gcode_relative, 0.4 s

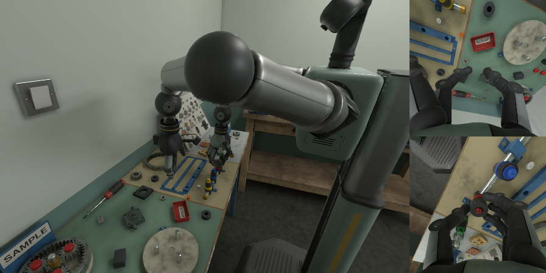R 418 79 77, 1 -1 -100, 65 76 0, 34, tips 0 -24 145, 23 18 144, 0 28 147, -23 17 144. L 469 361 172, -1 0 -100, -43 90 1, 20, tips 0 19 145, 23 -102 129, 0 -18 147, -23 -102 129. Base. Camera 120 790 553, 43 -80 -42, -88 -48 3

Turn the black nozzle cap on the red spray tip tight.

T1 G91 G1 X2.2 Y-0.8 Z0.1 A-0.4 B0.2 C46.0 S44.0
T1 M100 (thumb) 0.0 -2.7 0.0
T1 M100 (index) 0.0 5.1 1.6
T1 M100 (middle) 0.0 -0.7 -0.9
T1 M100 (ring) 0.0 6.8 1.4
T2 G91 G1 X0.0 Y0.0 Z0.0 A0.0 B0.0 C0.0 S20.4
